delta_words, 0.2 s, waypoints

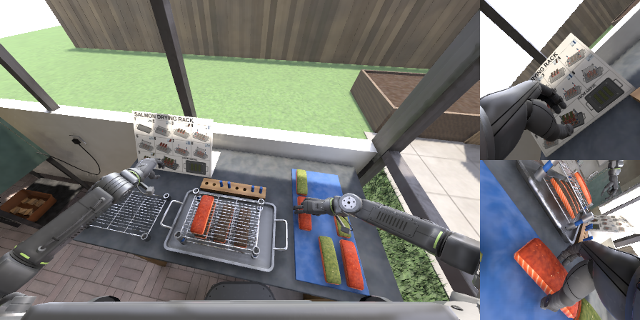R 282 673 288, 0 96 27, -99 -5 15, 64, tips 12 1 105, 20 78 105, 5 78 105, -8 34 55, -18 33 50. L -331 524 398, 1 92 39, -14 39 -91, 27, tips 13 -19 105, 20 -59 105, 6 -59 105, -8 -34 56, -18 -33 50. Base. Head 0 49. Camera 702, 0 75 66, 100 0 0

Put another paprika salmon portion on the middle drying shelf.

R right 0 tipaway 0 close 12t500507500i500492500m500492500l500500500 L right 0 open 1t500500500m500499500r500500499l500500500 B500500500
